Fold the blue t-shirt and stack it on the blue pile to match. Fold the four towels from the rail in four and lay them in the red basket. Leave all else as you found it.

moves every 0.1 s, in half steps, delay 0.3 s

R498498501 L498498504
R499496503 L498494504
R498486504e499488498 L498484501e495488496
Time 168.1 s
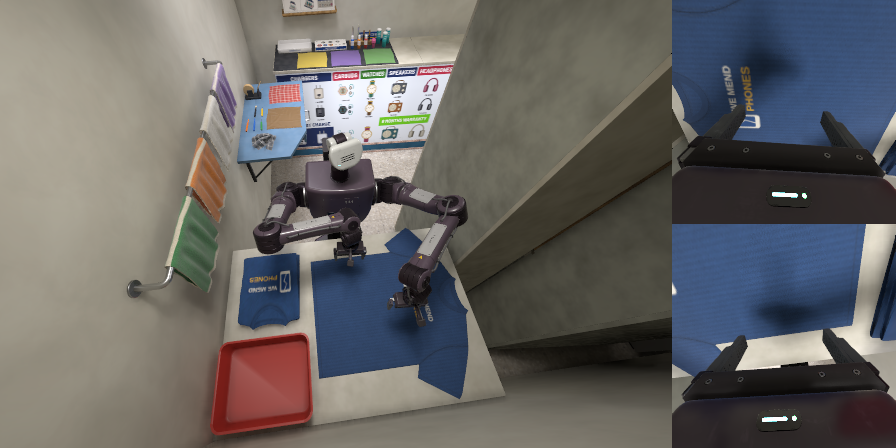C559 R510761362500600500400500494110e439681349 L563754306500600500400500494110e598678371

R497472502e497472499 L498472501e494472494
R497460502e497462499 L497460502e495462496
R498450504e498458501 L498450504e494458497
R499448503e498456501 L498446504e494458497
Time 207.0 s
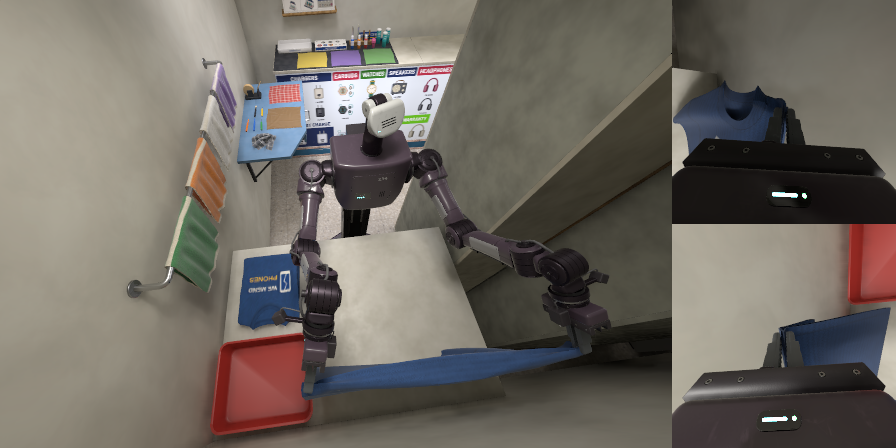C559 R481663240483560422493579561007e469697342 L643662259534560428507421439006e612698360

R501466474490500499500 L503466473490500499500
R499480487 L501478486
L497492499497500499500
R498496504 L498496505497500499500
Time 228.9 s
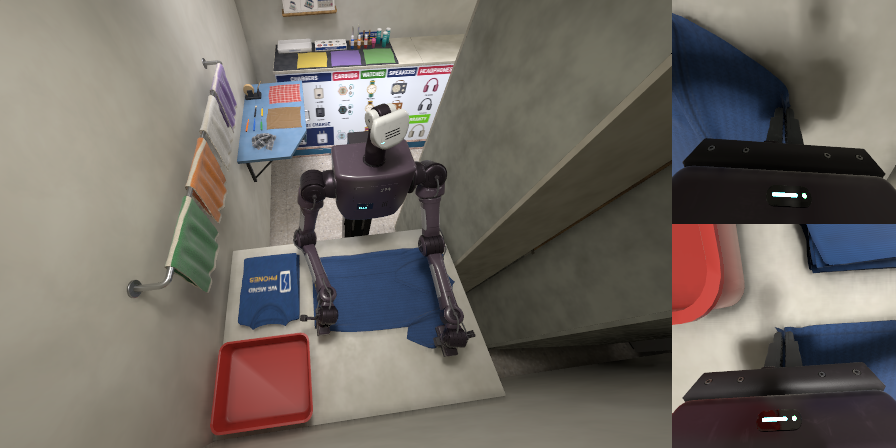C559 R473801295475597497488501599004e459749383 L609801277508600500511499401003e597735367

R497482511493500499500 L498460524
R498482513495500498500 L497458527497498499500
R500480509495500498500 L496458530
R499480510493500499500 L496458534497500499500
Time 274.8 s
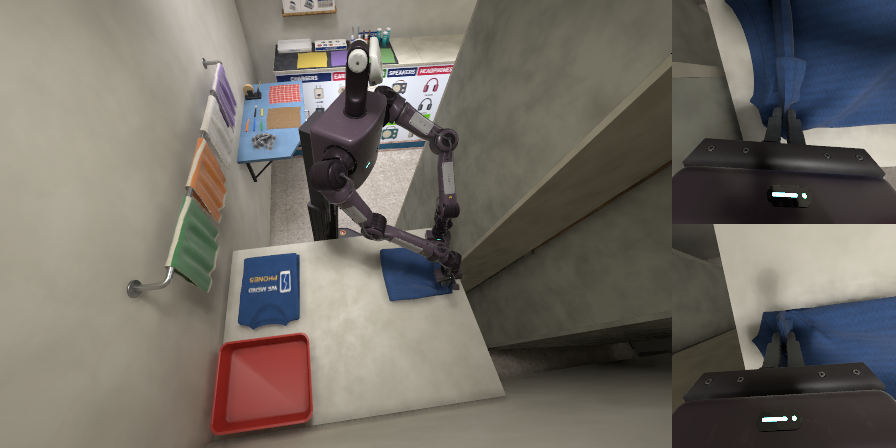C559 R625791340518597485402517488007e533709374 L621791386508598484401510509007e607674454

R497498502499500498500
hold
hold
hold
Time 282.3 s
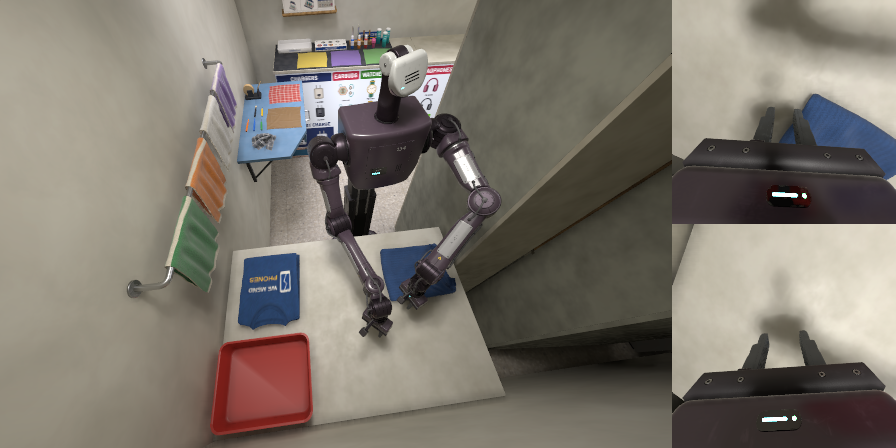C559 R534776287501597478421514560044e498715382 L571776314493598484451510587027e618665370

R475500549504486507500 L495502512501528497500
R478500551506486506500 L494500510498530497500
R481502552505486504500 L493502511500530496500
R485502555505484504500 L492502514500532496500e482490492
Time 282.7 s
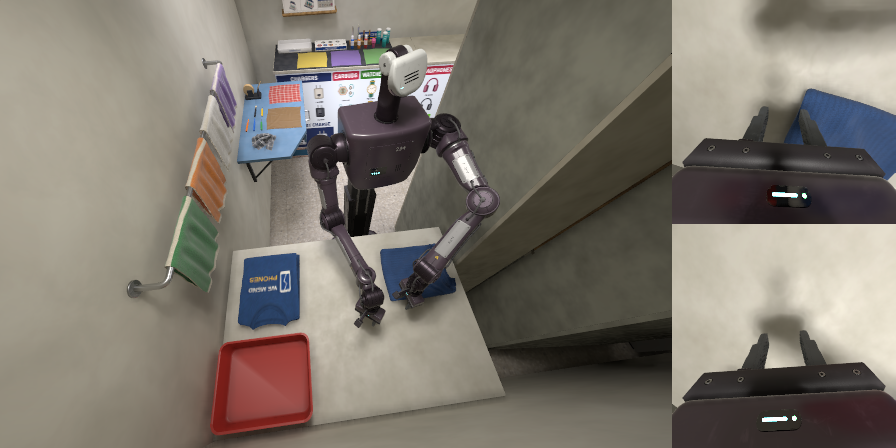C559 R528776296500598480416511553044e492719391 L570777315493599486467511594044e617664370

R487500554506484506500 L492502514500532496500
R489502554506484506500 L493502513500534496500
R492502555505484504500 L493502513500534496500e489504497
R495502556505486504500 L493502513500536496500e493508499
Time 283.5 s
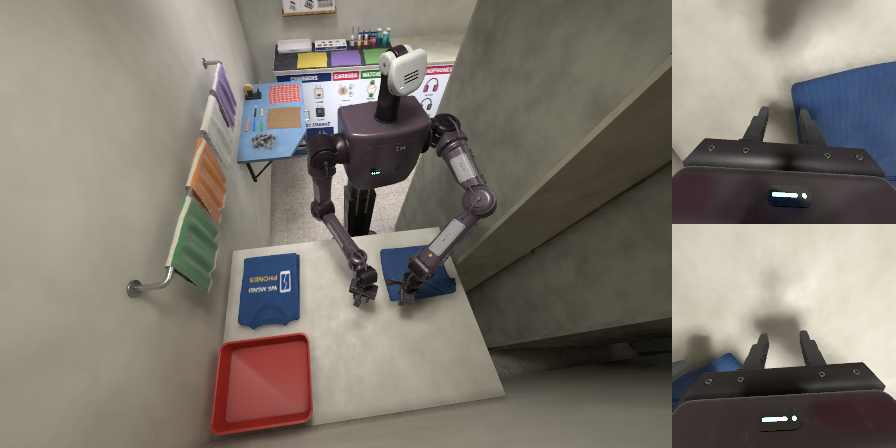C559 R522777320496599487405501531044e481723407 L567778320493599489518512598044e613661368

R517502562503490501500 L493502513500536496500e486502496
R520502560503490501500 L493502513500536496500e489510497
R522504559502490499500 L492502514500536496500e486504496
R525504557502488499500 L493502513500536496500e486502496
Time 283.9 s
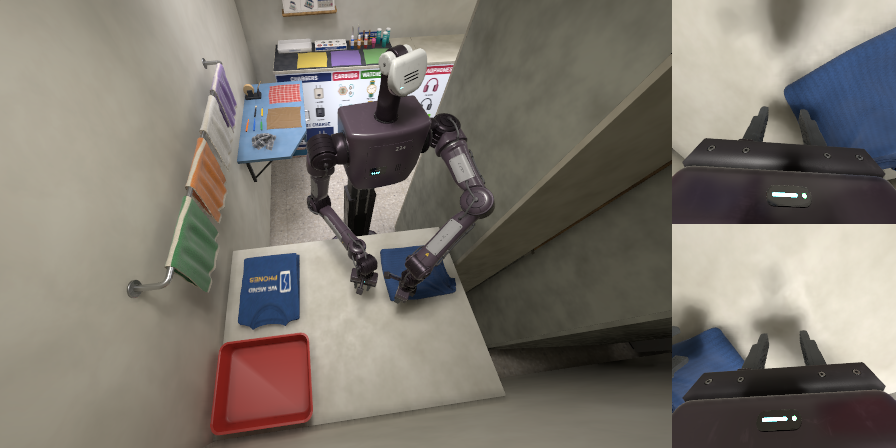C559 R524778332498599488403500523044e476723416 L565779323494599491545511589044e611661368

R524502555503488501500 L493502513500534496500e486506496
R526502554503490501500 L493502513500534496500e490508499
R527504551502490499500 L493502511500534496500e491504500
R528504546502490499500 L493502511500532496500e487506498
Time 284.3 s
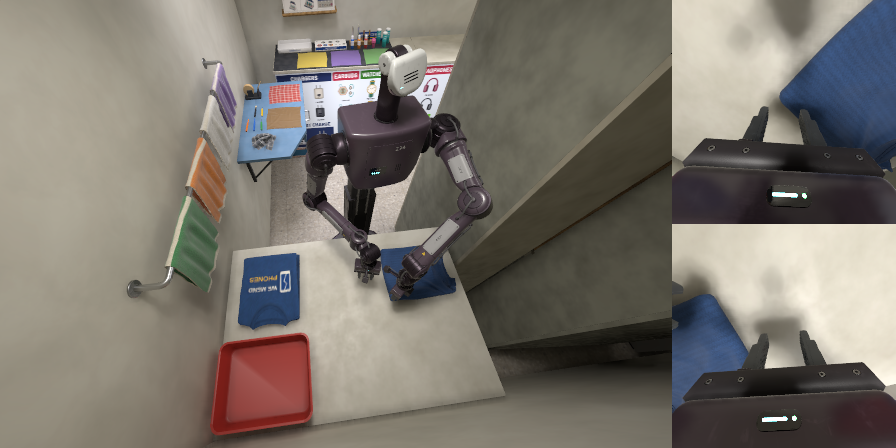C559 R530779347498599489401500514044e471722421 L563780325495600493571508570044e610662368

R528504542502490499500 L493502513500530496500e490508499
R532502540502490499500 L493502513500530496500e490508499
R535502538502488499500 L495502512501530497500
R536504535503488501500 L497502511501526497500
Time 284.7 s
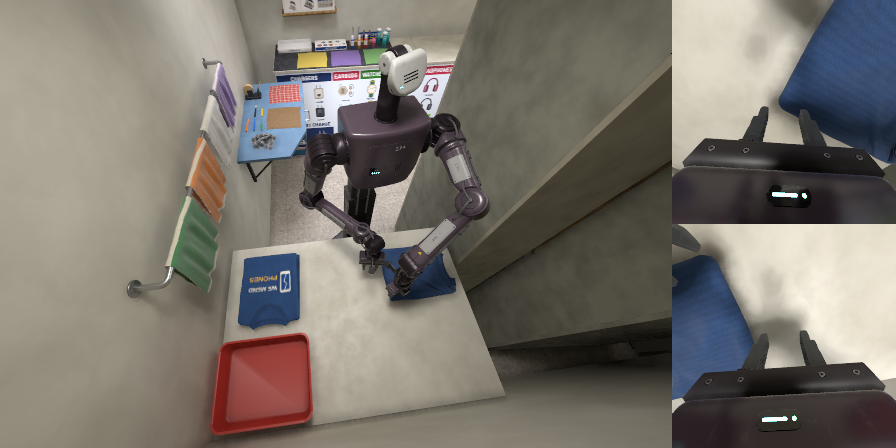C559 R535779356499600491400500507044e468721422 L562781327497600494585506552044e608662367

R539506536503490501500 L496500509500524496500e494508501
R541504532502490499500 L494500510500524496500
R542504529500490500500 L496502509501522497500
R542504529500490500500 L497500506499520498500
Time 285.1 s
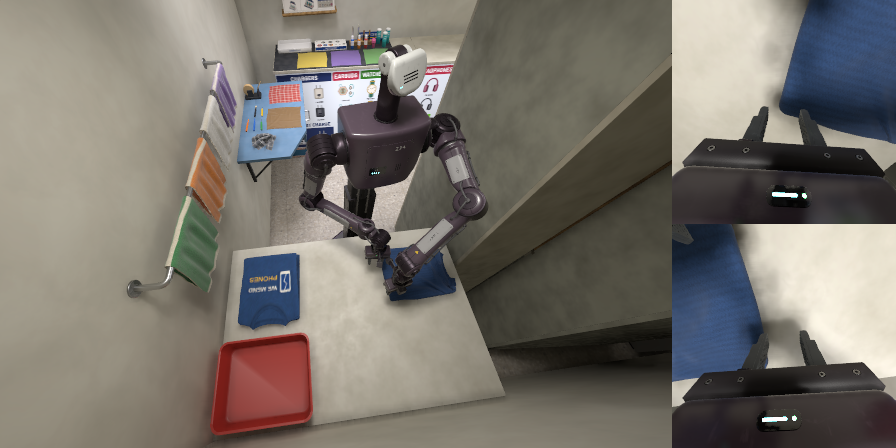C559 R543781365500600492400500497044e468722420 L560782329499600495595503530044e606663367

R537504525502492499500 L497500506499516498500
R524502514
R508500507500498500500 L499498503500502500500
L501498502
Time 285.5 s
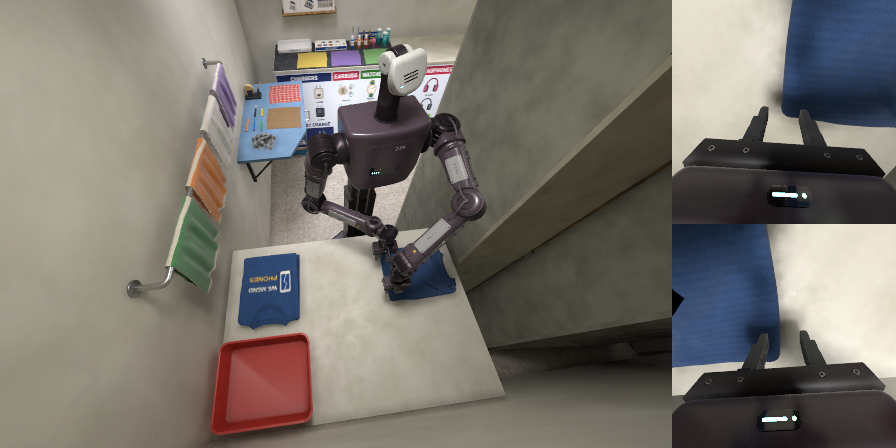C559 R552782371500600493401500490044e471722416 L559782331500600495599501514044e605663367

hold
hold
hold
hold
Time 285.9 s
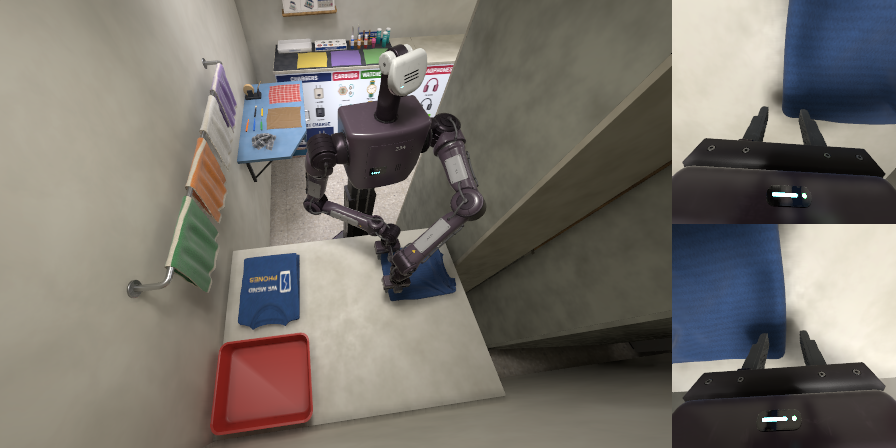C559 R554782372501600493401500488044e472722415 L559782331500600495599500512044e604663367

R501500502 L501500502
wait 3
R505516502501500493500 L507516501501500493500e483522503
R510532501502500483500 L513532499503500485500e464542506
R508538502501500481500 L513538499501500481500e457550508
R508538502502500483500 L511536499502500483500e457550513
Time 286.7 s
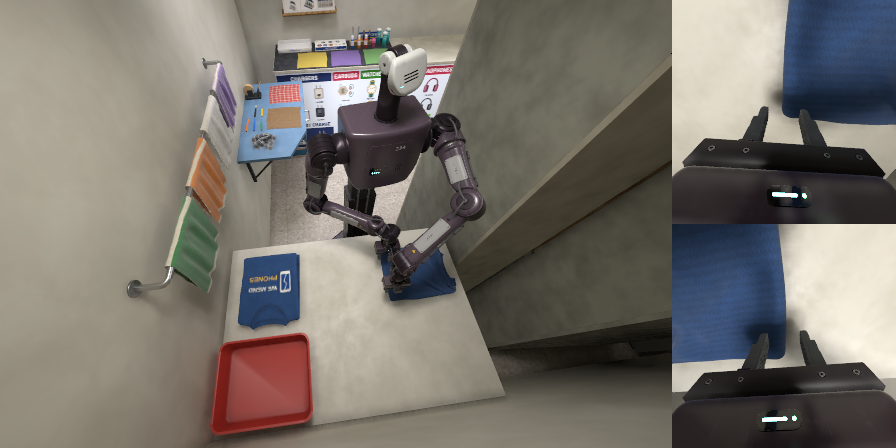C559 R554782372501600493401500489044e472723415 L559782331500600495599500512044e604663367

R505534502501500490500 L505532502501500490500e469546515
R504530502 L504528502e486538515
R501530502 L504528502e490536515
R503528501 L504528502e489534513
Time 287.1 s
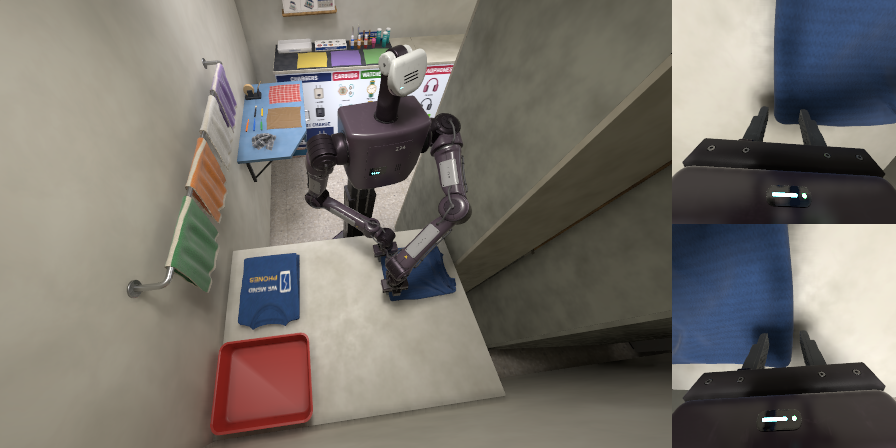C559 R556790372513599495401513489044e475722425 L562790330513599497599488512044e596673369

R501522502 L501522502e491526512
R499518503 L499518503e490522510
R499516503 L499516503e487520510
R501514502 L499514503e487518510
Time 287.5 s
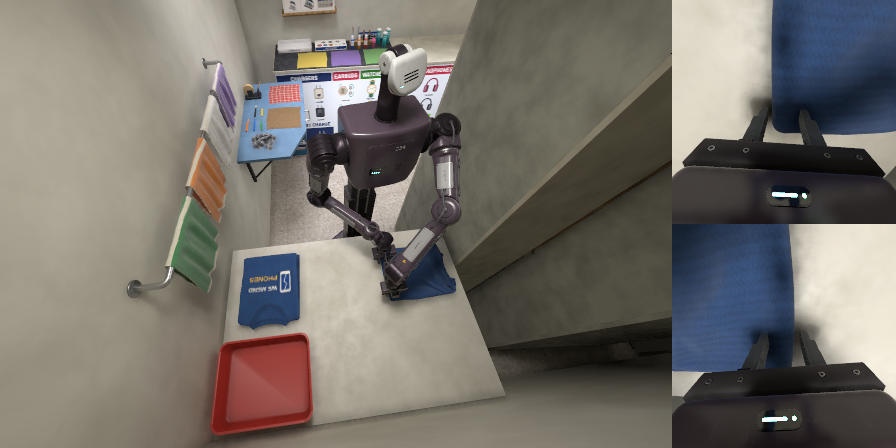C559 R557797372515599495402514489044e476722425 L563797330514599497598486512044e594681372

R501508502 L499508503
hold
hold
hold
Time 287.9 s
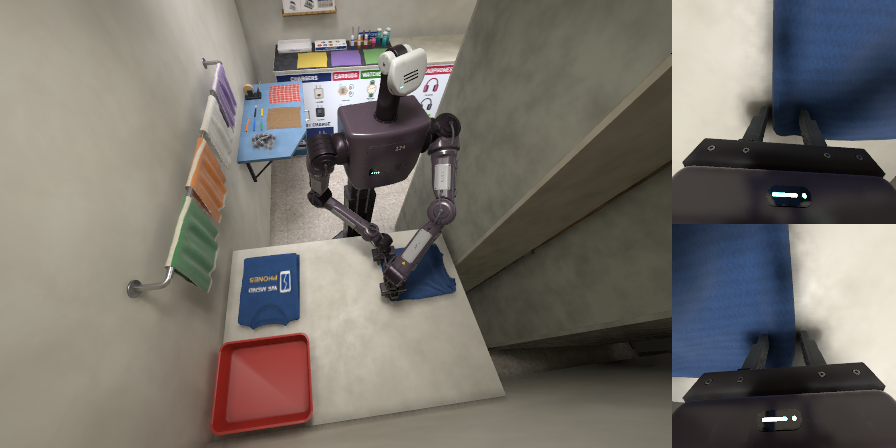C559 R557801372515599495402514489044e477722425 L562801330514599497598486512045e592684374

R503504501500500500493 L504506502500500500493
R505506502500500500486 L506504503500500500486
R508506502 L509504504
R511504503498500501483 L512504505499500503479
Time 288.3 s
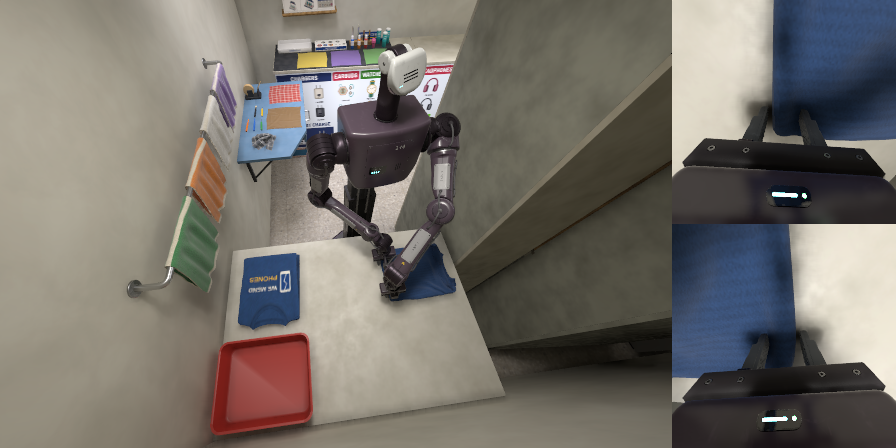C559 R557801372515599495402514489044e477722425 L562801330515599497598486512045e591685374

R506504503499500503500 L514504504
R504506502501500502490 L506506503499502503490
R505506504501500502490 L506506503
R506506503501500502492 L512506505501500502490
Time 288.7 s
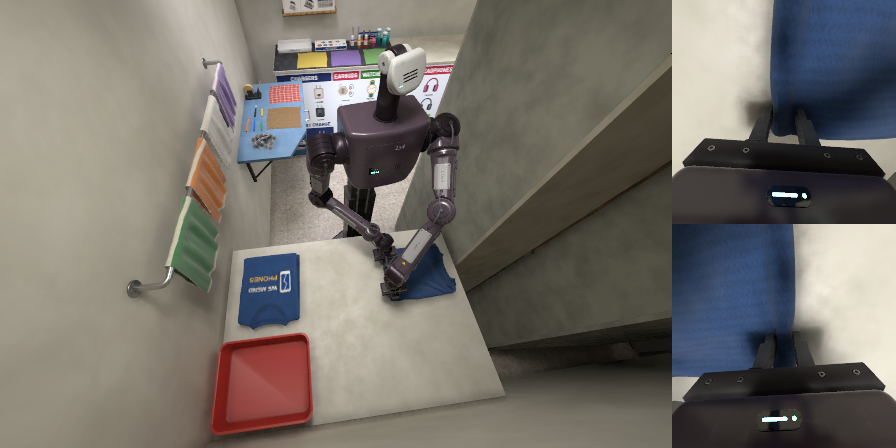C559 R559801372516599494402515489024e478723424 L564800330515599497598485512027e593684374

R509506504500500500492 L516506505501500502490
R510508506498500501494 L519508505500500500493
R509506504499498503495 L514508504500500500493
L510510506500500500495
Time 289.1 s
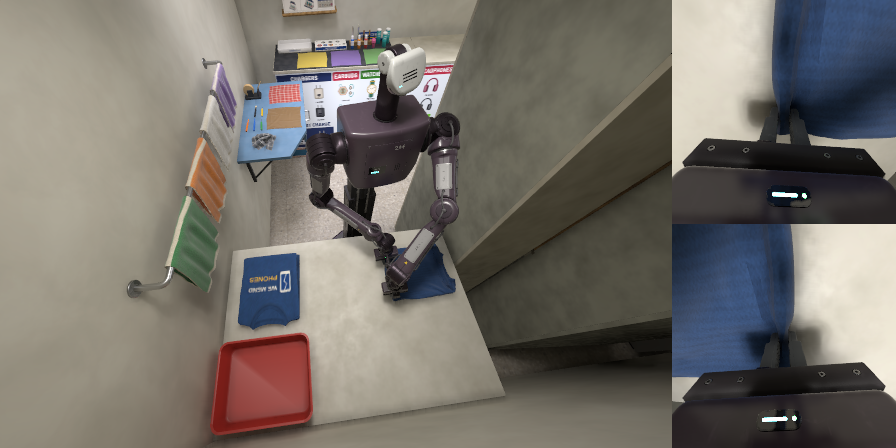C559 R560800372515599495402515489012e479723423 L565800330514599496598486511015e595684374

L507510508500500500495
L505510509502500499495
R500508504500500500500
hold
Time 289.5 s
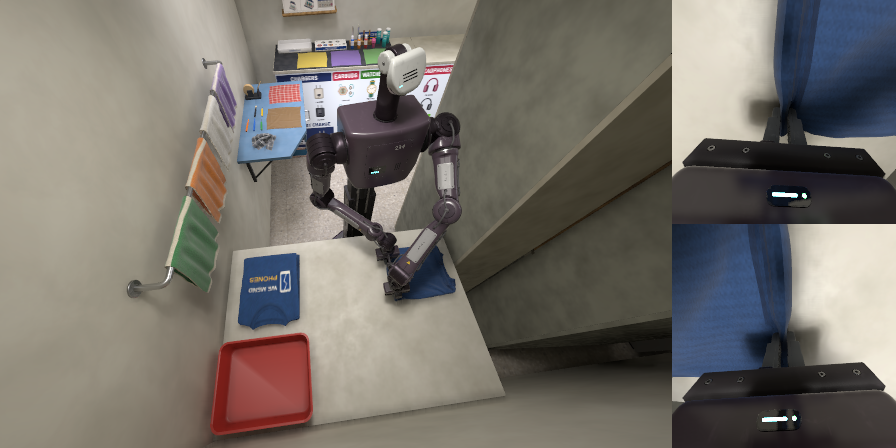C559 R561800372515599494402514488008e480723422 L567800330514599496598486511009e597683374

hold
hold
hold
R491494496498500508500 L496496500499498507500
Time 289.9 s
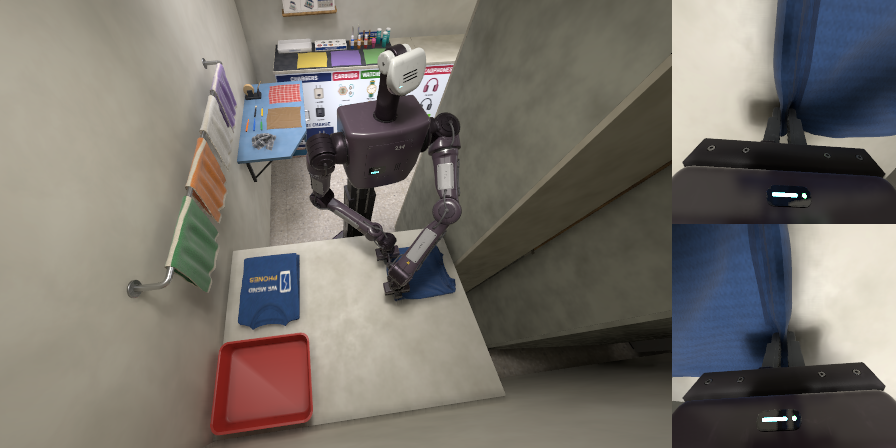C559 R561800372515599494402514489008e480723423 L567800330515599496598486511009e597683374

R481480488494498515500 L486484492499496514500
R478472481493496516500 L481474483498496517500
R474466478493494516500 L479466480498494517500
R469464481493494516500 L477462479496494518500
R468464479491494517500 L478462478496494518500
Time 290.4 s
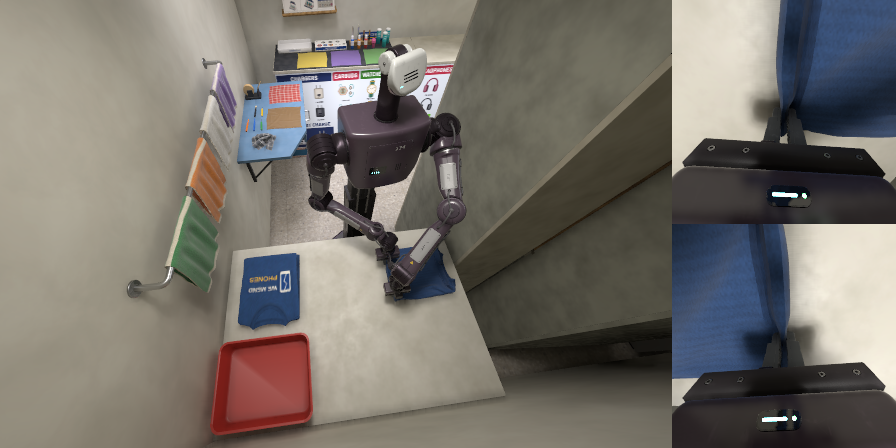C559 R559797370509599492401507487007e478723420 L565797329508600496599493513009e600682373

R469464474492492518500 L478462478496492518500
R471464473492492518500 L482462476496492518500
R470464471493492516500 L483464473496492518500
R469462469492490514500 L483464473495490516500
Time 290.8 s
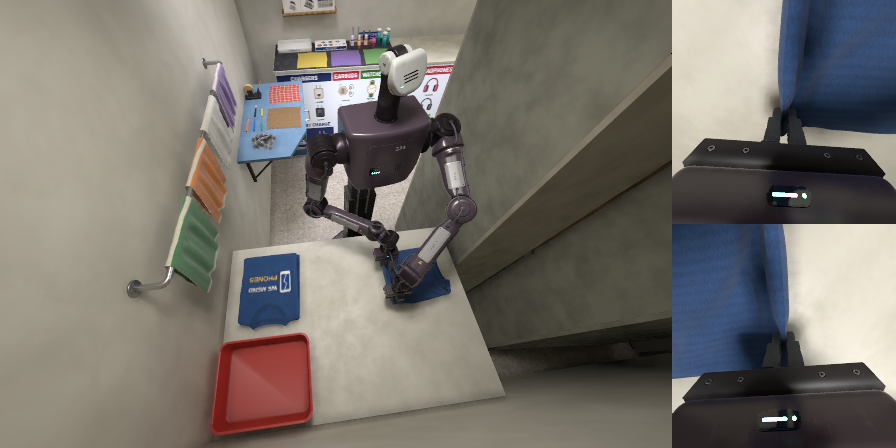C559 R552790365497599486402494482007e473723411 L560789323495600494598506518009e606679372

R469464469492488514500 L483462473497490515500
R467464466492488514500 L482462471497490515500
R469464465493488513500 L487464468496488514500
R469466462493488511500 L489466467495486512500
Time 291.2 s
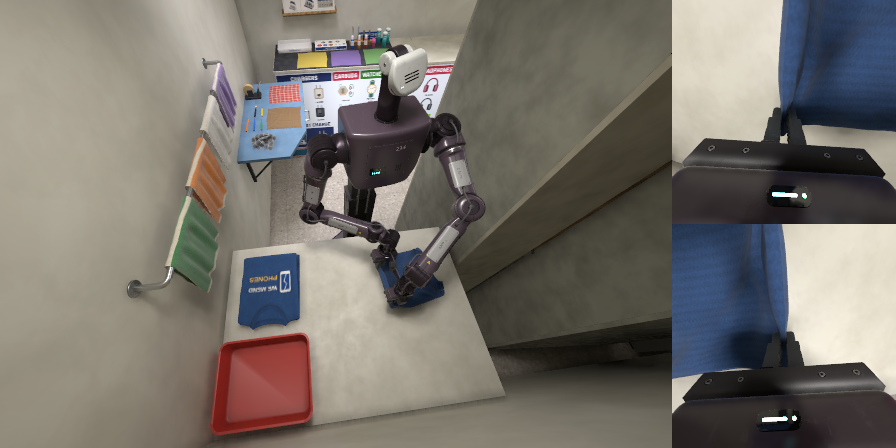C559 R546781358487597479405482476007e469721402 L556781317483598490595519524008e611676372

R472468458494486510500 L490468466494486510500
R471470457494484510500 L489468465496486509500
R468470451493484508500 L489470460498484508500
R468470447494482506500 L490470458498482508500
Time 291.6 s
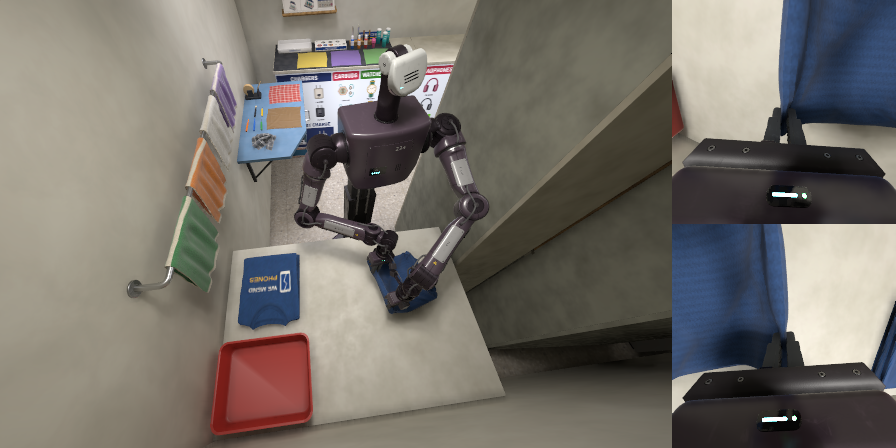C559 R539774349481594472409472468007e465718395 L553774310475596486590528532008e613674372

R466472444494480506500 L493472456495480507500
R467474441494478506500 L495472455495478507500
R469474437494478506500 L497474454497478506500
R470474434493476504500 L497474454496476505500
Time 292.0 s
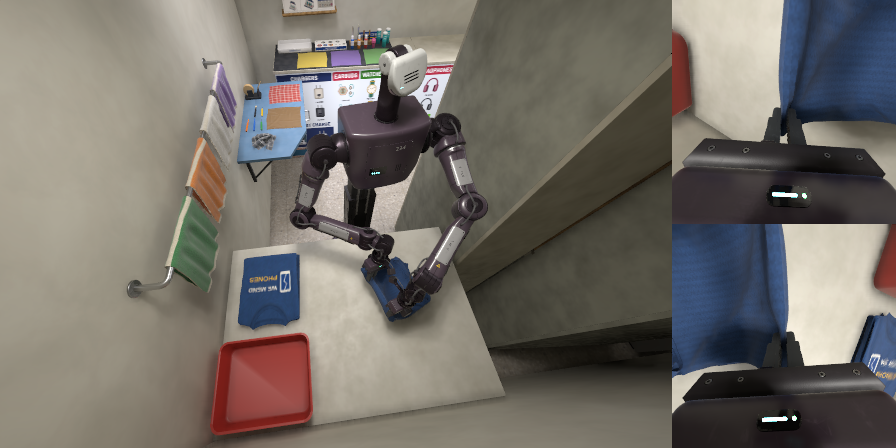C559 R532767338480592466416466458007e460716393 L551767300471594481584535542008e610673371

R468476431495474503500 L497474454496474505500
R468476431495474503500 L497474454496474505500
R471474432493474504500 L499474454496474505500
R475474431493474504500 L501474458496474505500
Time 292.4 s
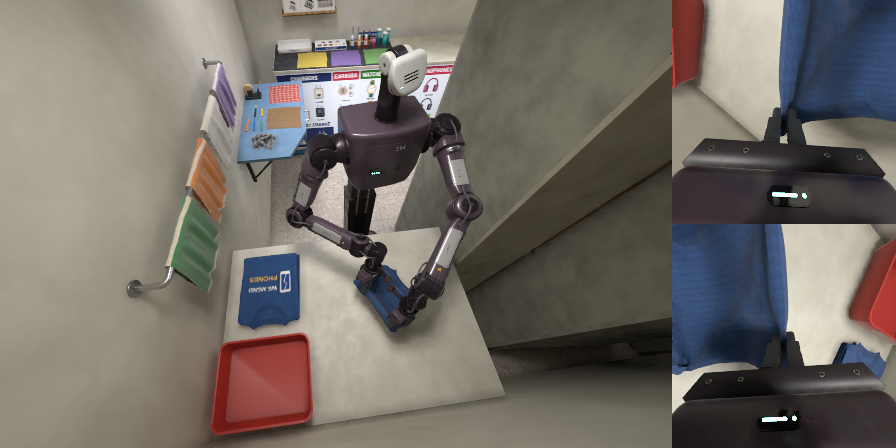C559 R524762323484590459426461445007e457715393 L549762289471592473574539555008e605672369

R477472430495474503500 L503474461495474503500
R479470429495472503500 L506472462495472503500
R482470432495472503500 L505470465496472505500
R484470435494474501500 L506468469495474503500
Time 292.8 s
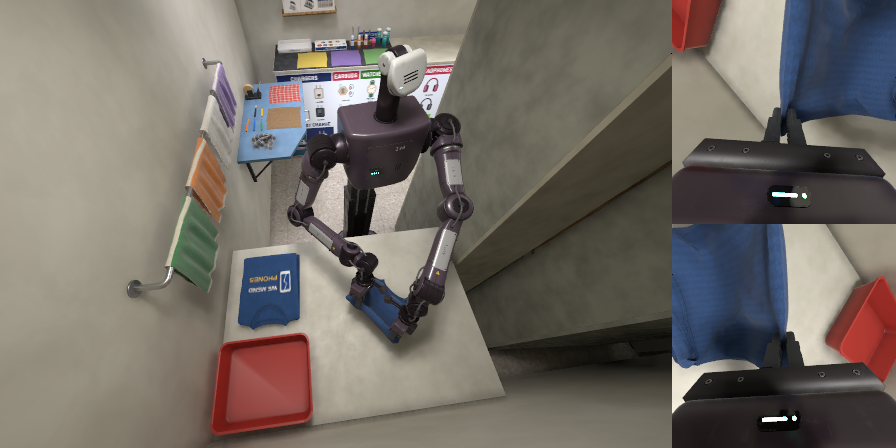C559 R518757306490588453440457433007e458716395 L549757278474590465560543567008e597670368

R486468439494474501500 L509466474495474503500
R491464443493474504500e524494461 L510466481495474503500
R496462447493474504500e520490459 L513464486493474504500
R499460450492476502500e522490458 L516458488493474504500
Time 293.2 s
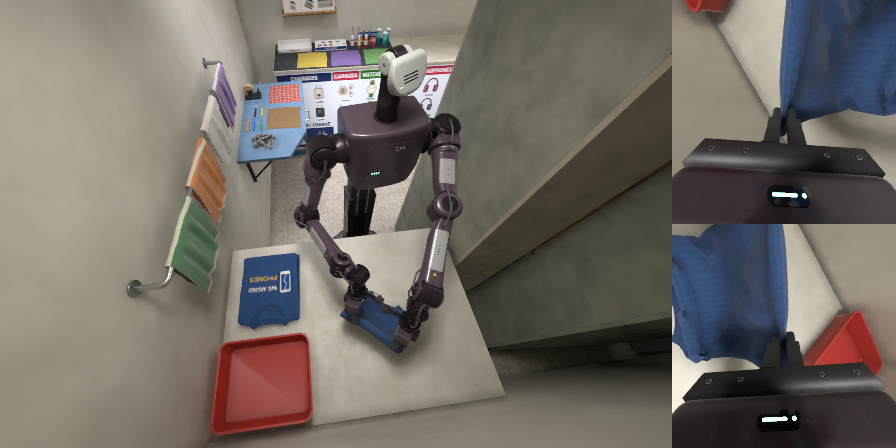C559 R513751291500586449455454423007e465718394 L550751269480588458545547576008e587668368

R504458454495476503500e524488457 L519456494496476505500
R503454457494476506500 L517454497496476505500e525502500
R504450459495478507500 L514450497493476504500e528502500
R505448460496480509500 L516450500494478506500
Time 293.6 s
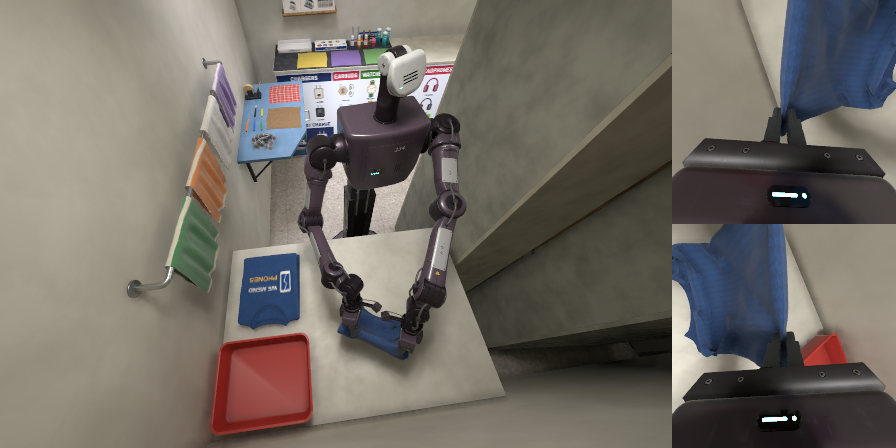C559 R512743278508583445472449419007e469717387 L552743264487586451528551581008e588666367

R507446459494482510500 L513448499494478506500
R509446463494482510500 L513448499494478506500
R510446465494484510500 L513446502494480506500
R513444465493486511500 L515444503494480506500
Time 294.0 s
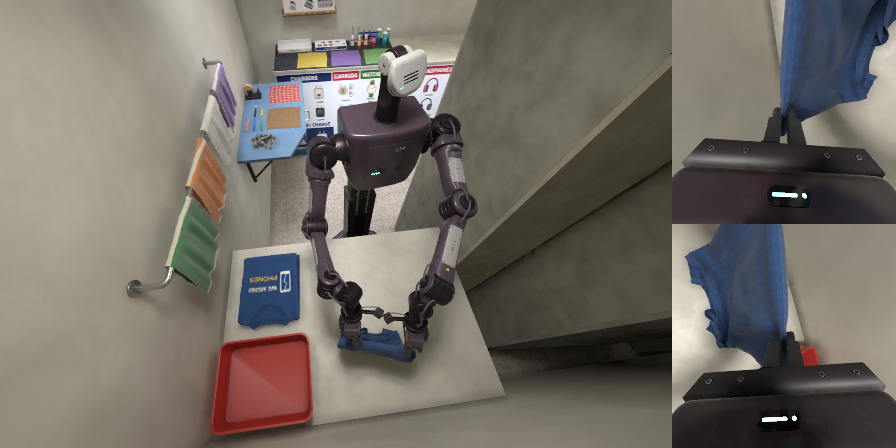C559 R513732268513582444489445417007e475713377 L555732262493583445511555582008e597665367

R515446469493486513500 L513446502494480506500
R514446472493486513500 L513448502494482506500
R516448471492488514500 L513450502494482506500
R516450471491490512500 L513452502494484506500
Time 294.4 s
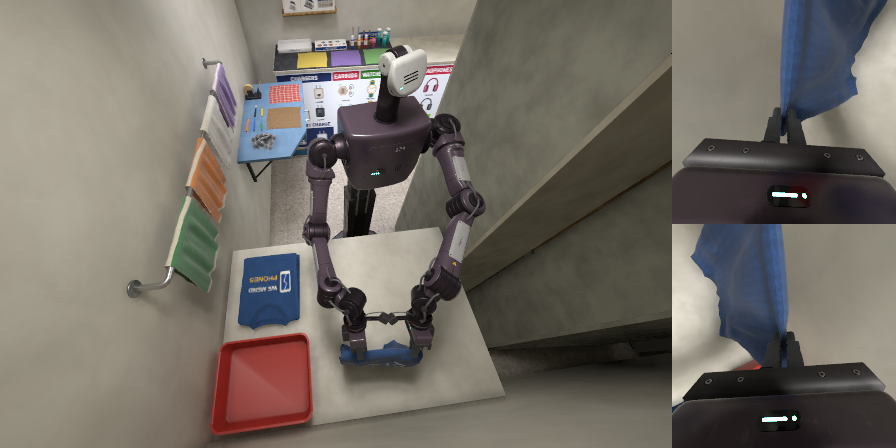C559 R516721259513580442504441419007e477706367 L558721261498580441496559580008e601662366

R516452475493492511500 L510454501492486507500
R517454477491494512500 L512456500493486504500
R519456478489494513500 L513456502493486504500
R520458479491496512500 L514458501493488504500
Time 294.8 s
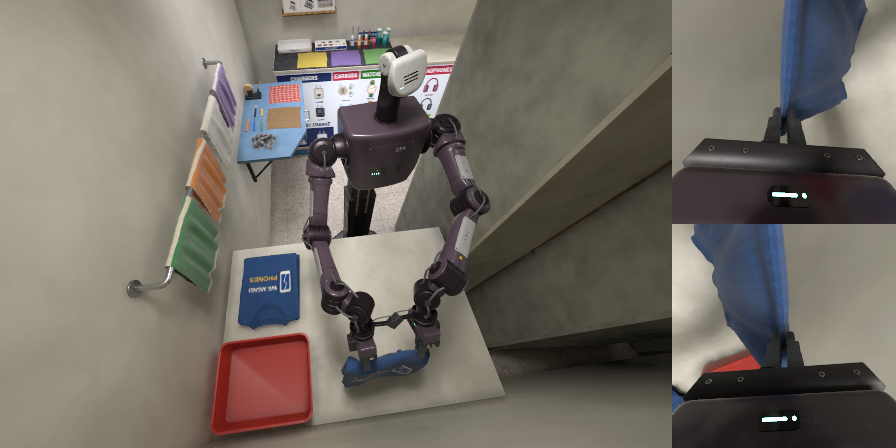C559 R519710252510578439516438423007e479698359 L560710261502578437484562576008e604660366

R524460482490500515500 L519462501493490504500
R530462483488504516500 L524464502491492505500
R531464485487504517500 L525466504492494507500
R528468489488504516500 L523468503494494506500
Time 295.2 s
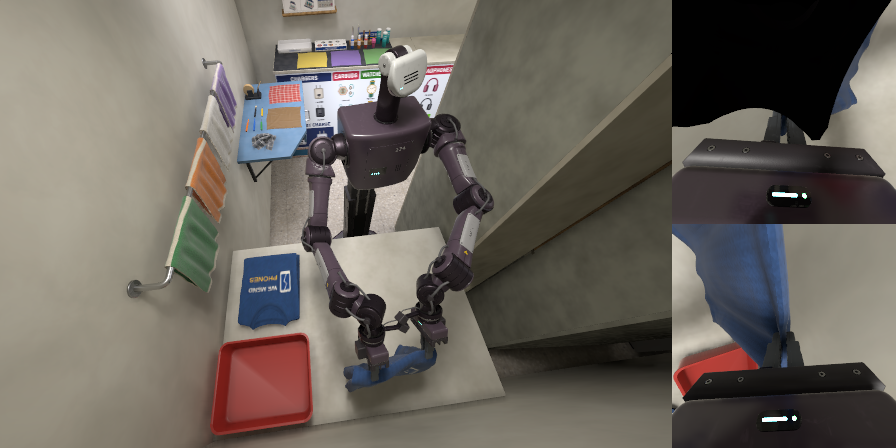C559 R523701246505575434525435428007e479691353 L562701260506574434475566571008e606658366

R516478496492504509500 L514478504
hold
hold
hold
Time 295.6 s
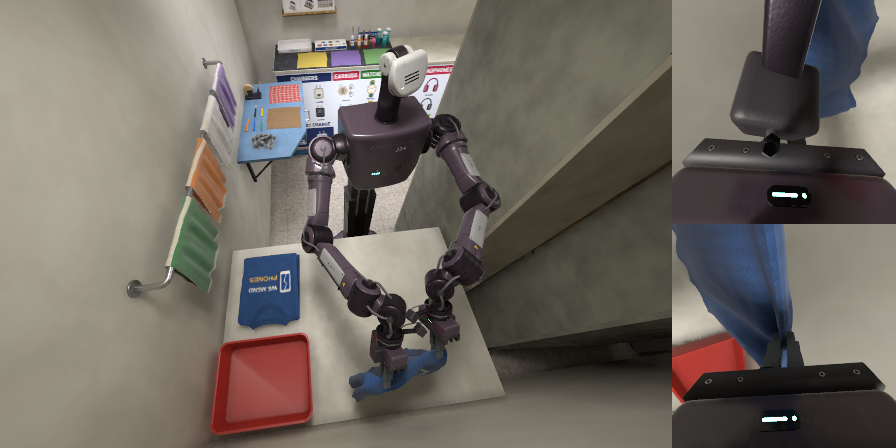C559 R528695242495570428530433432007e480684348 L567695260507572431470568567008e610657367

hold
hold
L506498506
R504496507
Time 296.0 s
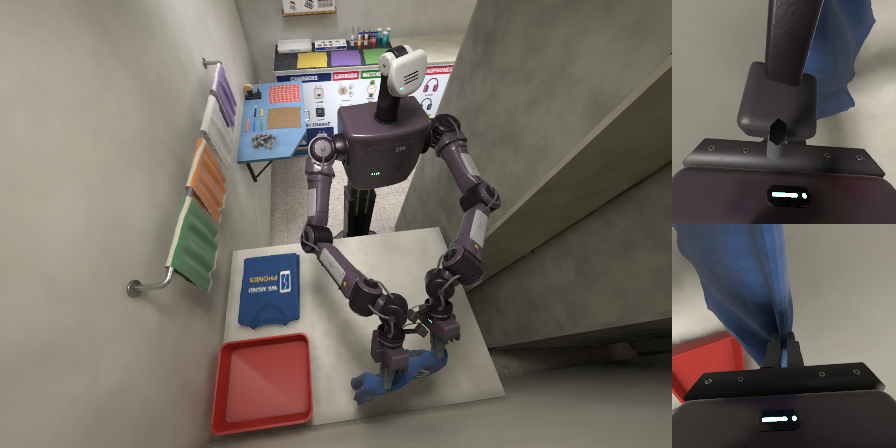C559 R529694242494568427530432433007e480683348 L567694259507571430470568567008e611657367

L504498507
hold
hold
hold
